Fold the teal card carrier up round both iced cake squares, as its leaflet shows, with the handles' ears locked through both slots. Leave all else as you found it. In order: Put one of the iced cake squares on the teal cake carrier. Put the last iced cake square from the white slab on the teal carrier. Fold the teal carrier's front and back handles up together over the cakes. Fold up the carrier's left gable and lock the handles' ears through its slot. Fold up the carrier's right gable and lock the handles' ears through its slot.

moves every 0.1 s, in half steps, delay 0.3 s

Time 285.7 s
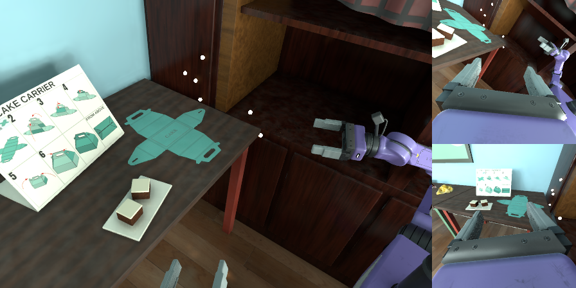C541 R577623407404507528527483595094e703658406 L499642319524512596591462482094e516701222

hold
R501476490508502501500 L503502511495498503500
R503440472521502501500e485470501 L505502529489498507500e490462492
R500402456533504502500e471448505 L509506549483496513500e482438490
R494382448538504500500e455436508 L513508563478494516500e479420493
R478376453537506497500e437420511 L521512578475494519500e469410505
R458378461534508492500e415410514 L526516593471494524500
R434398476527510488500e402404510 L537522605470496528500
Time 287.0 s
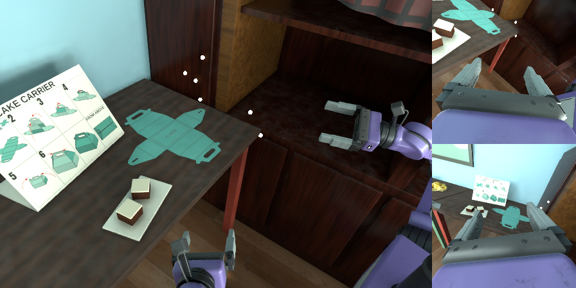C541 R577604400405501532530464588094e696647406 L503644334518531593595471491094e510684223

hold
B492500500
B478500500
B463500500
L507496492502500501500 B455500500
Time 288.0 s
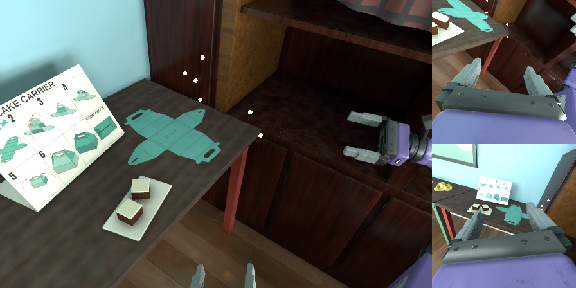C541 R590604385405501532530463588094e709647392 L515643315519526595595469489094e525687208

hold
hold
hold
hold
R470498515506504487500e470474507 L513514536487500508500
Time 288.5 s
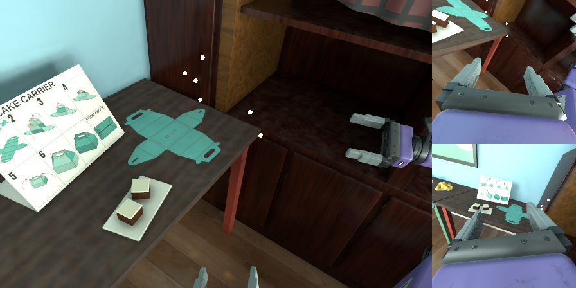C541 R589604385405501532530464588094e709647392 L514644316519526594594469489094e525687207

R438498528512506477500e442450510 L527526572475498517500
R406502536516506465500 L539542605467498525500
R391508536517504461500 L548550617465500529500
R387516524518502459500 L559556616467502529500
R386522515518500459500 L567558610469504530500
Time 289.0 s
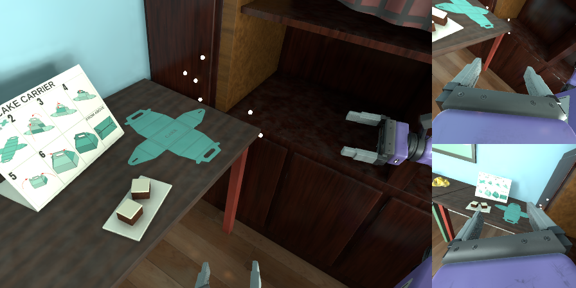C541 R582604389407508535528457586094e703641393 L517646324517536592596474492094e521680210

R382532507515498461500 L573562606471506530500
R382540499512494462500 L576566601474510529500
R383548491511490461500 L583570593479512527500
R386554482510488463500 L590572586481514525500
R389562472507486465500 L596574578484516524500
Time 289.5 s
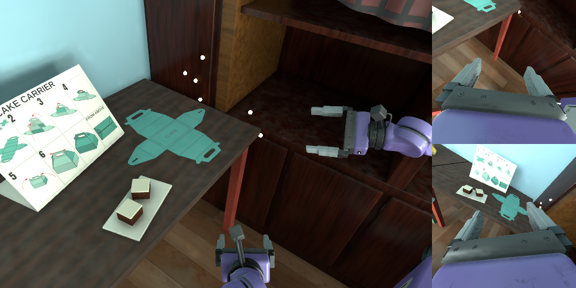C541 R561608392411528536515443581094e683628391 L528657345511557581599491494094e514659223

R392568464505484466500 L602576574485520520500
R397574456503480465500 L607576565487522519500
R401580449500478466500 L612578558489524515500
R406586442498476468500 L615578548489526513500
R412588435495474469500 L620578539490526511500
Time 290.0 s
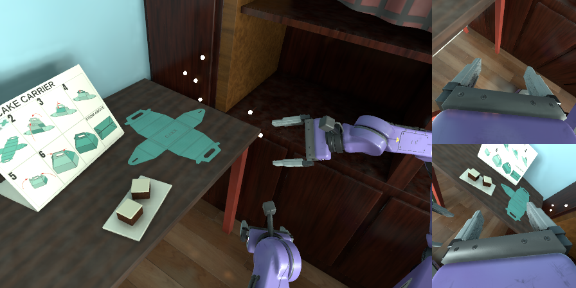C541 R540619386417547530493438578094e663622387 L545671360509568573599504483094e513644241

R419592431494472468500 L625576530491528508500
R427594428491472470500 L627574523494530506500
R435594422488470471500 L632570516494530504500
R442596420484470472500 L634568508495532503500
R451596419480468472500 L637564499494532498500
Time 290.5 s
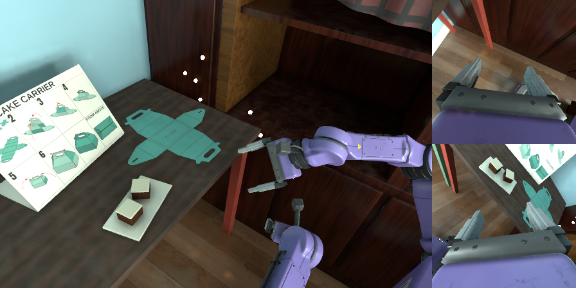C541 R524636375425565516468444576094e643625383 L567685368516574566594510467094e516636260

R459596419478468472500 L640560491496532494500
R467594422473470472500 L640552483496532492500
R475594429469472473500 L640544479497532489500
R485592451464480474500 L634530477500530487500
R492588474460486474500 L624520475501526485500
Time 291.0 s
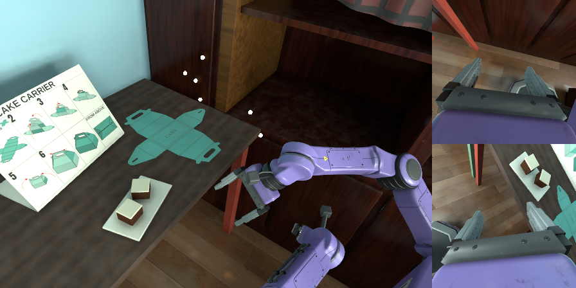C541 R515654360438578494444461573094e628632380 L592697369528576559586508449094e520634278

R497584503456496475500 L609506477503522484500
R502578520457502477500 L594500478503518484500
R503558522468506483500 L564496485
R503534516480504491500 L539496492
L516498495
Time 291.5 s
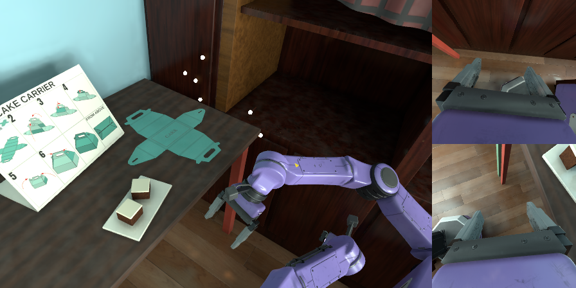C541 R513670355454583469433491574094e620644382 L615701365543573554576502436094e525635290

hold
hold
hold
L500498500
R501492498e499490497 L500492500e501492498
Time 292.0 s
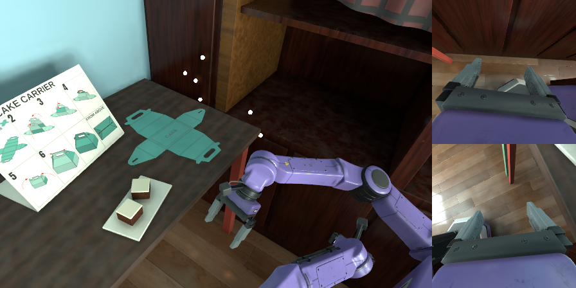C541 R513675357456582462434500575094e619648384 L619701364547571553575500433094e526636292

R501482498e499478497 L500480500e501480498
R501464498e499462497 L500466500e500464500
R500448500e499450497 L500450500e500450500
R500434500e497440495 L500434500e499442497
R500430500e497436495 L500430500e499438497
R500430500e497436495 L500428500e499438497
R500434500e499438497 L500434500e501438498
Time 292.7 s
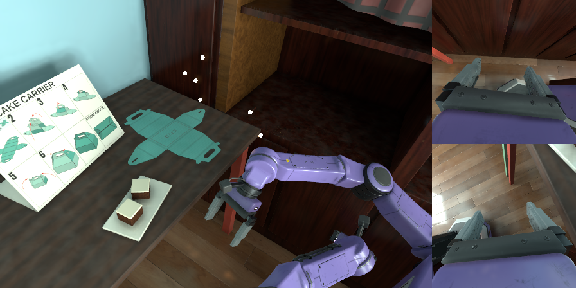C541 R513669357456582462434500575094e619641383 L619696364547571553575500433094e526630292

R502440501e500440500 L500440500e500440500
R502442501e500442500 L500442500e500442500
R500444500e500444500 L500446500e499444502
R500444500e498444499 L502444501e499442502
R500444500e498444499 L502444501e499442502
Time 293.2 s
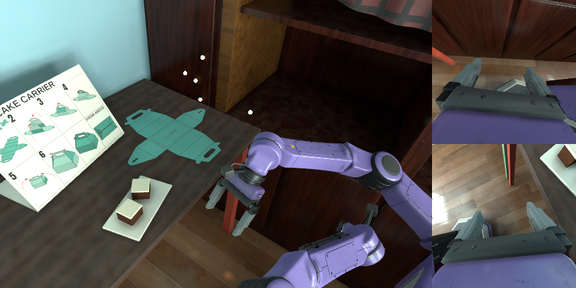C541 R513657357456582462434500575094e619629383 L619683364547571553575500433094e526618291

R500442500e498442499 L500442500e500442500
R500442500e500442500 L500442500e500442500
R500442500e500442500 L500442500e500442500
R500442500e500442500 L500442500e500442500
R500448500e499444502 L500448500e501444503
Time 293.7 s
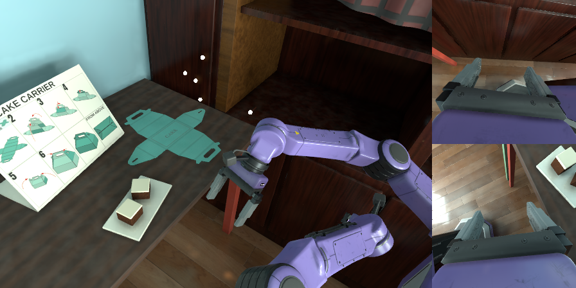C541 R513646357456582462434500575094e619619383 L619672364547571553575500433094e526608291

R500460500e501450504 L500460500e501448504
R500476500e501468504 Le501464504
hold
L500496500
hold
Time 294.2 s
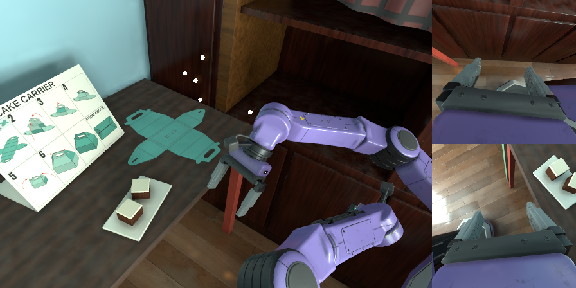C541 R513637357456582462434500575094e619609383 L619663364547571553575500433094e526598292

hold
hold
B506500503
B516500507
B529500513
B540501518
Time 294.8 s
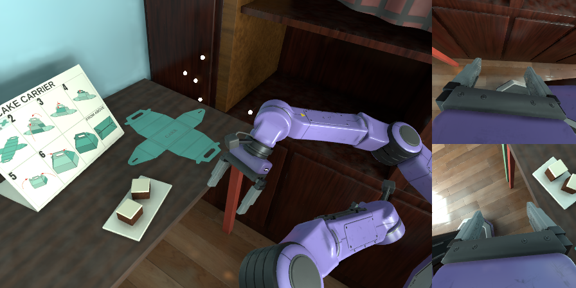C541 R513636357456582462434500575094e619608384 L619662364547571553575500433094e526597292

B551501524
B559501527
R498500499 B566502529
B570502532
B572502532
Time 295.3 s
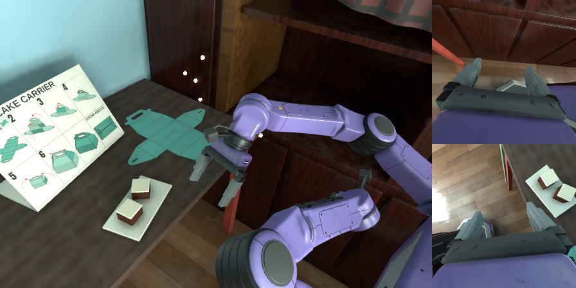C541 R497636363458582460430500572094e598608398 L603662376544571555578500438094e512597300

B572502531
B569502531
B564502529
B557501525
B548501521
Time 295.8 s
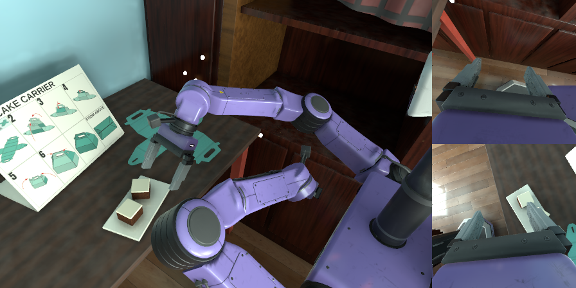C541 R465636372463582455423500563094e561608418 L568662398538571560585500447094e486597312

B538501516
R504498499 B526501512
B513500505
hold
hold
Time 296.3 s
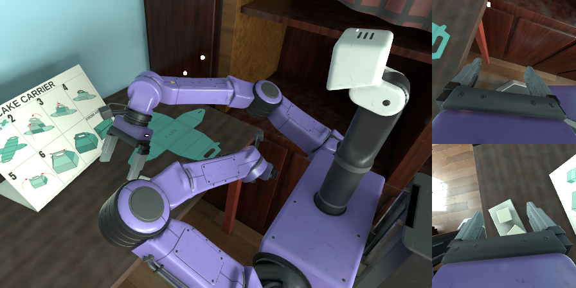C541 R441636377467582452418500557094e536608429 L542662410533571562589500454094e469597318

hold
hold
hold
hold
hold
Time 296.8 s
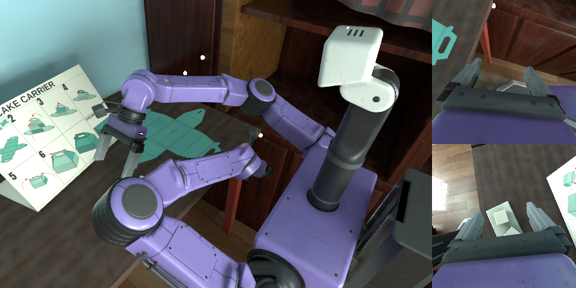C541 R440636377467582453418500557094e536608430 L541662411532571563589500454094e469597318

R510536495500494500493
R518572491500488500485
R525606487500484500500
R530620487500482500493
R533624483500482500500
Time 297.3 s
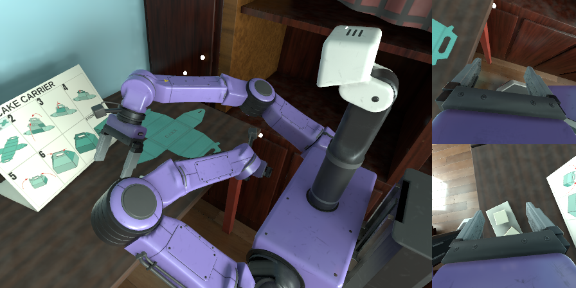C541 R440638377467582452417500556079e536610431 L541662411532571563589500454094e469597318

R533618483500482500500
R525588487
R515552492
R507522498500496500500
R503508499
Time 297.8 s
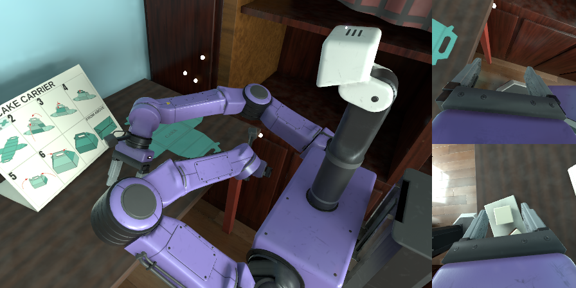C541 R446659374473582449411499546072e537620439 L541662411532571563589500454094e469597318

hold
hold
R497518495
R496536488
R492552485
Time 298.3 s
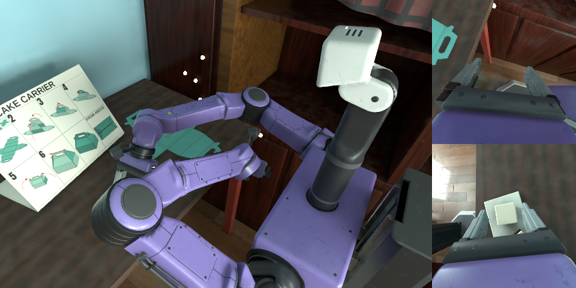C541 R447664374474582448410500544072e537621439 L541662411532571563589500454094e469597318

R492558485
R494560487
R495556490
R496546492
R497532497
